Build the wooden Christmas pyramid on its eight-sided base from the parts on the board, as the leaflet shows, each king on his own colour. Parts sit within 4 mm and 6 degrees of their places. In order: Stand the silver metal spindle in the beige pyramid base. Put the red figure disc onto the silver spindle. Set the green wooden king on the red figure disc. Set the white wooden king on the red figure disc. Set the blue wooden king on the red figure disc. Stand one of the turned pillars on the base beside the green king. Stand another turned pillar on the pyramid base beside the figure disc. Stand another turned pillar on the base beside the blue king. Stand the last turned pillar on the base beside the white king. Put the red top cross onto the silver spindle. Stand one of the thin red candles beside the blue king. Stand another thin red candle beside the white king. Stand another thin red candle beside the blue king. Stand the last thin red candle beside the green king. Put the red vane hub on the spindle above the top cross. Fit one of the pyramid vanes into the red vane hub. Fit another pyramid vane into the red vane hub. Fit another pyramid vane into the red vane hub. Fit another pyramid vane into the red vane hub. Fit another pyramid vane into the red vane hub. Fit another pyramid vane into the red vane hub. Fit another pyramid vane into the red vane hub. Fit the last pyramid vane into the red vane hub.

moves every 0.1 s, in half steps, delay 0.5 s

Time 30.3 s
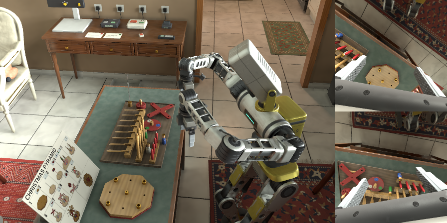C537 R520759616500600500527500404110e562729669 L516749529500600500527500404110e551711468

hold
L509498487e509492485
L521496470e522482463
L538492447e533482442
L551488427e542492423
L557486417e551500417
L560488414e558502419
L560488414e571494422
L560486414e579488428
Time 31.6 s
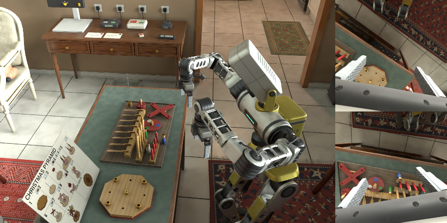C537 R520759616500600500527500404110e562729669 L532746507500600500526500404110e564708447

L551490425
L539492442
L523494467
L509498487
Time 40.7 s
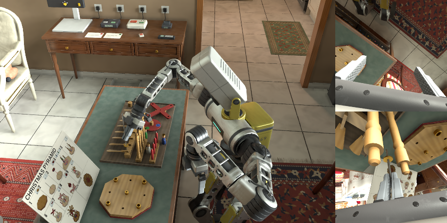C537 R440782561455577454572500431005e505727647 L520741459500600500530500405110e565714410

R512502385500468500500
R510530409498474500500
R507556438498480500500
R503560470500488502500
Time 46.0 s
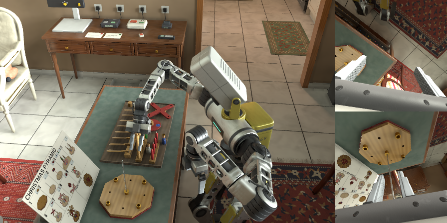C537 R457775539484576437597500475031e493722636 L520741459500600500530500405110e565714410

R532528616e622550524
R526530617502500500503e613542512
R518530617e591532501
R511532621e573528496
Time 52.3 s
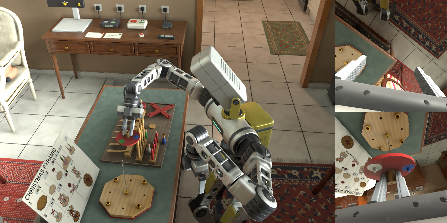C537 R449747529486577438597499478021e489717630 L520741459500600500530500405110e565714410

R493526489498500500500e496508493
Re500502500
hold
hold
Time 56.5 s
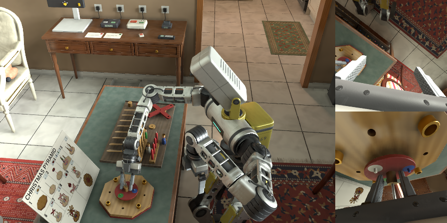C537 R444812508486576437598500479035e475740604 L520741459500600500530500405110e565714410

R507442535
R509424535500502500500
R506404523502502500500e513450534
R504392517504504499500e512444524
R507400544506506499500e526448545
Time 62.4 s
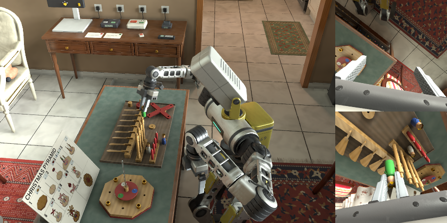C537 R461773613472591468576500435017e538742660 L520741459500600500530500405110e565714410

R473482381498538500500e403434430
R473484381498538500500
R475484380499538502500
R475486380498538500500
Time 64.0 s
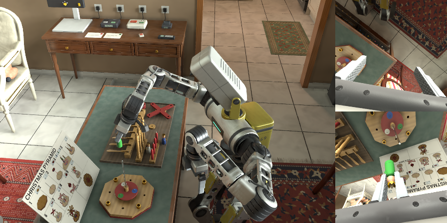C537 R441741520459591510477500403017e480702579 L520741459500600500530500405110e565714410

R500624502500510500500e491560490
R500616500500508500500e497558488
R500590500
R500560500498502500500
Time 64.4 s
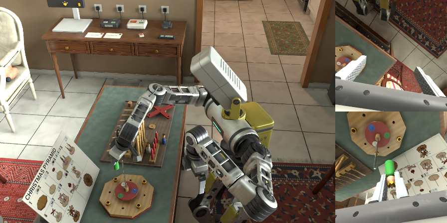C537 R437758502463591520453500412017e481712559 L520741458500600500530500405110e565714410

R500530500
R500510502
hold
hold
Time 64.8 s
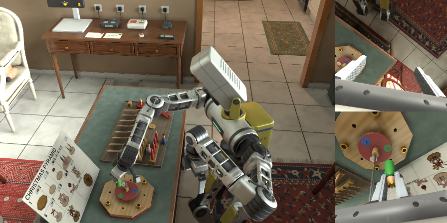C537 R437788502465590524444501417017e480726556 L520741459500600500530500405110e565714410

R500512500499500496500
R500522500499500494500
R500522498
R500514498498500500500
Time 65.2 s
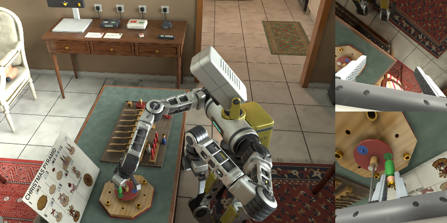C537 R437797502465591524443500418017e479730555 L520741459500600500530500405110e565714410

R502512500
R500510500
R498506500
hold
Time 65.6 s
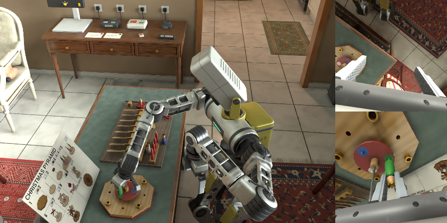C537 R437799502467591523444501417017e479732555 L520741459500600500530500405110e565714410

R500500500
hold
hold
R500504500
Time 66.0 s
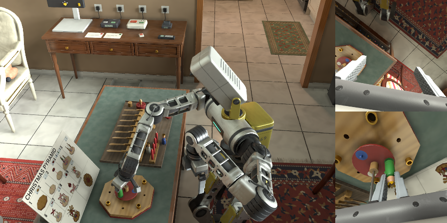C537 R437802502467592522444500417017e479734555 L520741459500600500530500405110e565714410

R500508500
hold
R500502500
hold
hold
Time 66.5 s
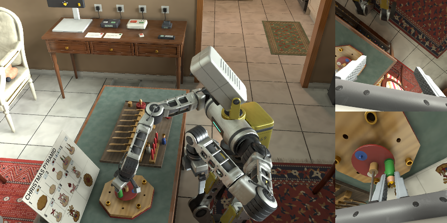C537 R437802502467592522444500417017e479734555 L520741459500600500530500405110e565714410

R500502500500500498517
hold
R500500500500500500500
hold
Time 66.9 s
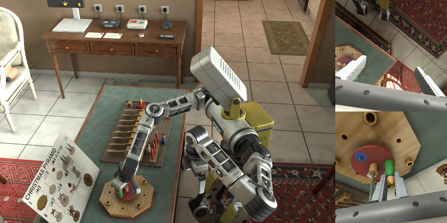C537 R437803502467592522444500417017e479735555 L520741459500600500530500405110e565714410

hold
hold
R516486490
R533472483
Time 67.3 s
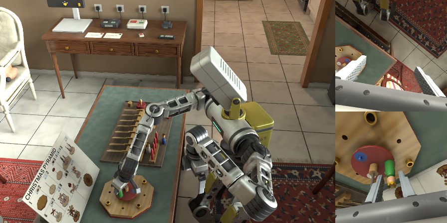C537 R437804502467592522444500417034e479735555 L520741459500600500530500405110e565714410

R551464491500496500500
R563466511500494498500e488460534
R566476547499490496500
R565490576499486496503
R565496593499482494500
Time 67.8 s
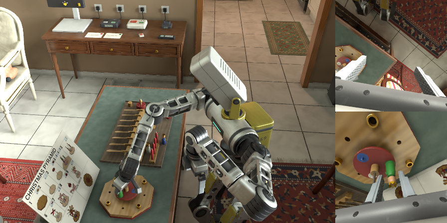C537 R439802500467592522444500417034e479734555 L520741459500600500530500405110e565714410

R567498600499482494500e486474605
R560496606499482494500
R553496610498480492500
R542496615498480492500
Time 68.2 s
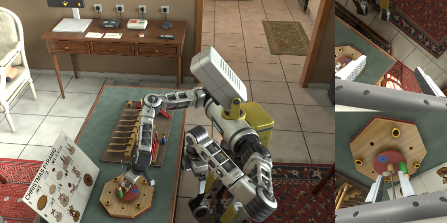C537 R453795506467592519449500414036e477727562 L520741459500600500530500405110e565714410

R529496619500482494500
R514498620500482494500e543498636
R504498621500482494500e562504643
R497496623500482494500e582514642
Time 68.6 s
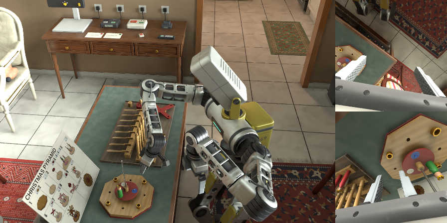C537 R465795525467593514460499408037e473721585 L520741459500600500530500405110e565714410

R492498620500482494500
R489514608500482494500
R487536592501486496500
R487548561501492498500
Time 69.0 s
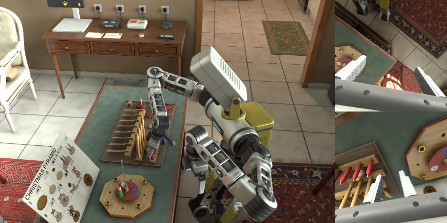C537 R472793553470595507476499403037e479720615 L520741459500600500530500405110e565714410

R491548527
R496532507
R498512500
R500502500500500500500
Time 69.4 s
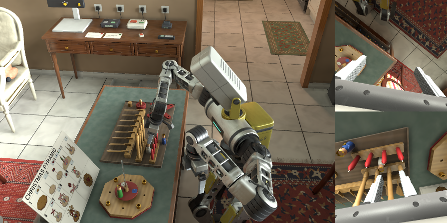C537 R470795578474596502490499401037e500726643 L520741459500600500530500405110e565714410

hold
hold
R498510500
R494524501
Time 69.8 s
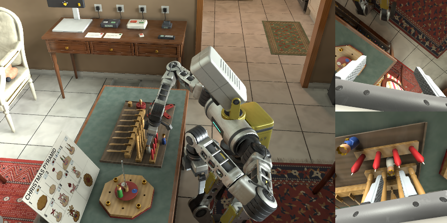C537 R469804584474597502492500400037e506731648 L520741459500600500530500405110e565714410

R494534500
R494534500
R494532501
R496528501
R498516500
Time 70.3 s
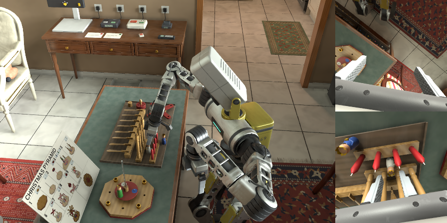C537 R468804584474597502492500400037e506731648 L520741459500600500530500405110e565714410

hold
hold
R500500500500500500463
hold
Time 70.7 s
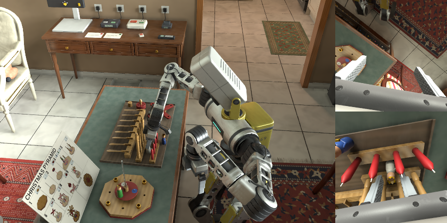C537 R467811584474597502492500400037e503733647 L520741459500600500530500405110e565714410

hold
hold
hold
hold
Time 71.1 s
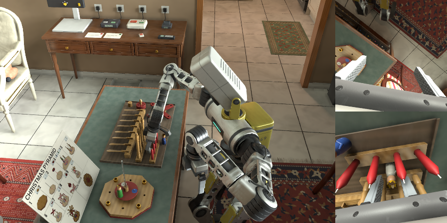C537 R467814584474597502492500400037e503733646 L520741459500600500530500405110e565714410

R500480500
R500456500
R502428500500498500500
R501410498500494500500
R502398491502490500500
R503398479502486500500
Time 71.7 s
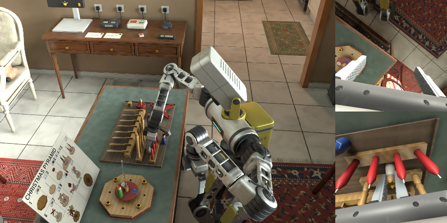C537 R467814584474597502492500400017e503733646 L520741459500600500530500405110e565714410

R504422443500476500500
R505452408500468500500
R503484390500466500500e420456423
R501506384500466498500e422460413
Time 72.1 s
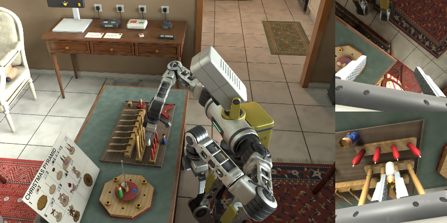C537 R467796584474597501495500400017e507731649 L520741459500600500530500405110e565714410

R491514385500464500500
R477518388498464500500
R458520393498464500500
R442520401498464500500
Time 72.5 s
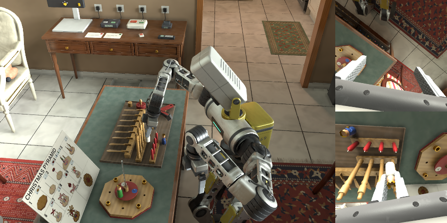C537 R468782572474596497511500401017e500725643 L520741459500600500530500405110e565714410

R428518411498464500500
R419518420498466500500e473516428
R419524428498470500500e478520429
R426530437499472502500e483526432
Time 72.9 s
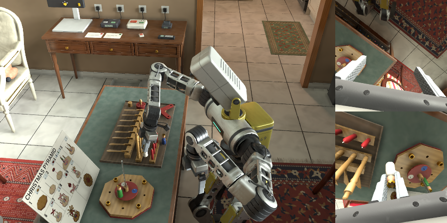C537 R464785544476597490540501409017e484719623 L520741459500600500530500405110e565714410

R450536459499482502500
R475538484499492502500
R489526497
R496510501
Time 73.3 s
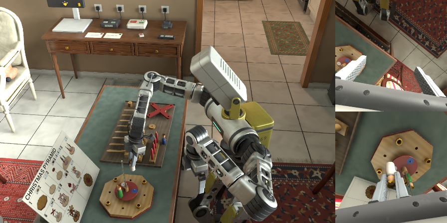C537 R451788527480597485561500420017e476722605 L520741459500600500530500405110e565714410

hold
hold
hold
hold
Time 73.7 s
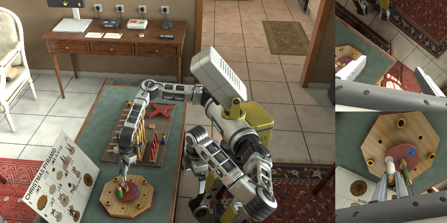C537 R440796518482597482571500430017e473727595 L520741459500600500530500405110e565714410

R500514500
R498526500
R498526500
R500518498
R502516500
R500516500
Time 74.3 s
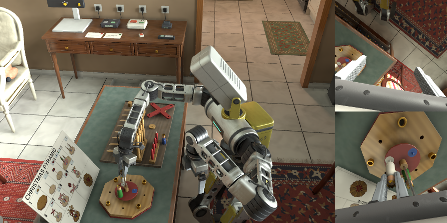C537 R440797518481596481571500430017e473728595 L520741459500600500530500405110e565714410

R498510500
hold
hold
R502500500500500500517
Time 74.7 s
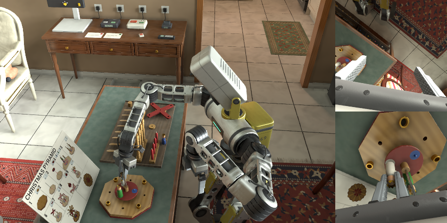C537 R440802517481596481571500430017e473731594 L520741459500600500530500405110e565714410

hold
R500500500
hold
hold
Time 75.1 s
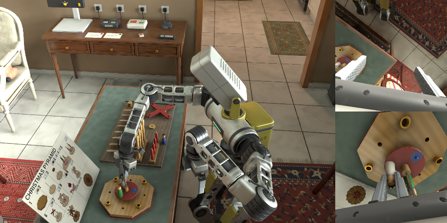C537 R440804518481597481571500430017e473732594 L520741459500600500530500405110e565714410

hold
R503478505
R511454512500498500500e503472520
R527444524498486500500e509464541
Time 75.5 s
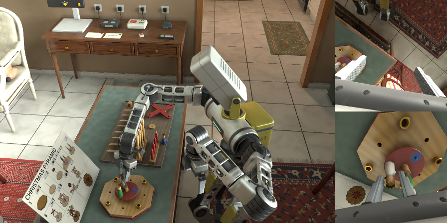C537 R440804518481597482571500430034e473732594 L520741459500600500530500405110e565714410

R545450538498472500500
R565470560499450502500
R583488574495432503503
R591500582494426501500
R592502584496424499500e554510606
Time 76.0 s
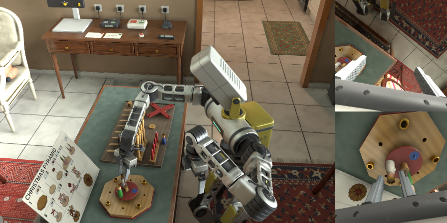C537 R441799519481596481572500430034e473729596 L520741459500600500530500405110e565714410

R585504588496422499500e563510599
R574504595494422500500
R563502601495422497500
R554502606495422495500
